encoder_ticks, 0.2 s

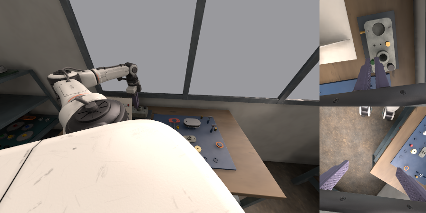R joints 132 5 -104 69 132 -97 61, 441 5 423, 0 0 -100, 0 100 0, 128. L joints 95 120 -100 87 88 -85 -59, 154 697 126, 0 -1 -100, 45 90 -1, 11. Torso joints 384. Base. Head 70 38. Camera 100 81 586, 27 74 -61, 94 -34 0
3549,2102,859,2830,3554,947,2743,128,3128,3412,915,3035,3052,1084,1373,11,384,0,0,2048,2843,2480

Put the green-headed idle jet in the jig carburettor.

3549,2102,859,2829,3554,947,2742,128,3128,3421,891,2981,3056,1114,1328,8,384,0,0,2048,2842,2480
